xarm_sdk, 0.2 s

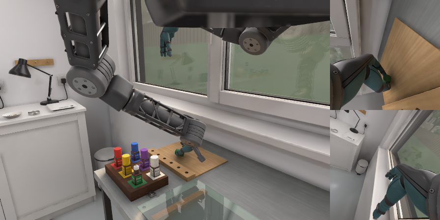R 672 -45 420, 0 0 -100, 100 1 0, 96, tips 15 -12 123, 21 106 124, 4 106 125, -13 107 122. L 433 -30 27, 58 39 -71, -56 83 0, 11, tips 15 -29 125, 15 -67 125, 7 -44 75, -10 -40 66. Camera -325 234 432, 93 -25 -27, -26 -96 -3
right.set_servo_cartesian([671.6, -44.8, 420.4, -179.8, 0.0, 90.5])
right.set_gripper_position(850)
right.move_thumb(15.0, -12.0, 123.1)
right.move_index(21.1, 105.7, 124.2)
right.move_middle(4.0, 106.3, 125.3)
right.move_ring(-12.5, 106.7, 121.6)
left.set_servo_cartesian([433.5, -30.0, 27.1, 179.7, 44.8, -146.5])
left.set_gripper_position(98)
left.move_thumb(15.0, -29.2, 124.8)
left.move_index(15.3, -66.6, 125.4)
left.move_middle(6.6, -43.9, 74.5)
left.move_ring(-9.8, -40.4, 65.9)

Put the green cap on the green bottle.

right.set_servo_cartesian([671.7, -44.6, 420.5, -179.8, 0.0, 90.4])
left.set_servo_cartesian([429.7, -24.9, 47.1, 177.4, 39.6, -150.0])
left.set_gripper_position(0)
left.move_thumb(16.0, -41.2, 120.8)
left.move_index(17.3, -54.6, 122.4)
left.move_middle(6.6, -43.9, 71.5)
left.move_ring(-9.8, -40.4, 62.9)
